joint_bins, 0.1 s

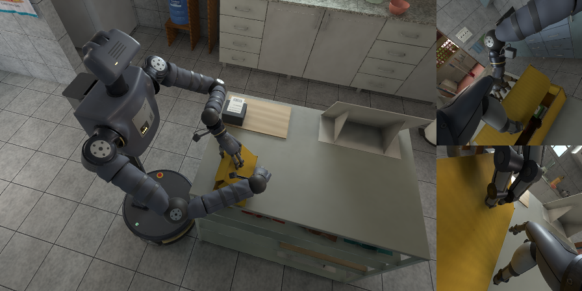R joints 61 15 -58 62 81 -70 -52, 615 -13 935, 4 0 -100, 8 100 0, 96, tips 15 -12 123, 23 106 124, 7 107 125, -10 40 66, -21 39 59. L joints 54 29 -62 124 30 -83 50, 484 10 1031, 15 -8 -98, -87 45 -17, 78, tips 16 0 124, 24 -92 125, 6 -92 125, -10 -41 66, -21 -39 60. Torso joints 758. Base. Camera 586 -565 2002, -15 54 -83, 96 28 1

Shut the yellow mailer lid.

127 128 128 129 128 129 128 255 128 128 128 128 128 128 128 128 128 128 128 128 128 128 128 127 128 127 124 126 132 127 202 128 127 128 128 128 128 128 128 128 128 128 128 128 128 128 128 128 128 128
